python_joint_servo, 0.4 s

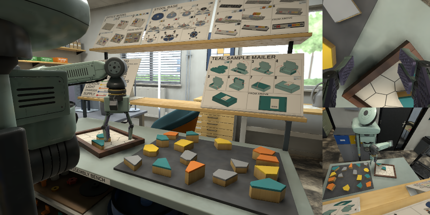R joints -81 106 60 134 58 99 89, 515 42 85, 1 1 -100, -51 86 0, 72. Torso joints 581. Base. Camera 11 -396 310, 87 45 -18, 46 -89 1
arm.servo_j([-1.409, 1.856, 1.048, 2.337, 1.014, 1.724, 1.554])
arm.gripper.move(0.072)
torso.move(0.581)
base.move(0.000, 0.000, 0.000)

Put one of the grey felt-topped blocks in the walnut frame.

arm.servo_j([-1.211, 1.880, 1.003, 2.443, 0.941, 1.667, 1.600])
